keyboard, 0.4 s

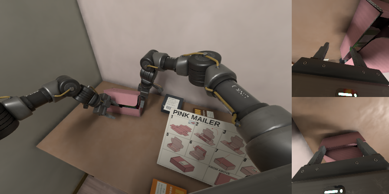R -15 566 530, -15 99 3, -18 0 -98, 99. L -184 568 438, 51 84 18, 16 -30 94, 70. Base. Camera 655, 0 72 70, 100 0 0

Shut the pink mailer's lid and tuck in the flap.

L> d1 f11 w13
